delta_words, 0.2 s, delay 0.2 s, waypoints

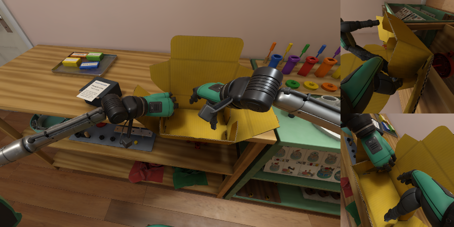R 97 360 330, 0 99 15, -48 -13 87, 96, tips 15 -9 124, 21 103 125, 4 103 125, -12 104 121, -28 102 103. L -15 414 408, 17 62 77, -98 9 15, 0, tips 16 -40 124, 22 -52 126, 5 -53 125, -13 -47 120, -27 -49 109. Base. Head 10 43. Camera 1336, -1 74 67, 100 2 0

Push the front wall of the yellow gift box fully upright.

R left 12 down 17 near 31 cw 18 tipleft 3 close 1t500500500i500500500m500500500r500500500l500500500 L left 2 down 13 away 1 tipnear 2 tipleft 1t504469484i498520490m500509496r500500501l500500500 B499500500 E500499
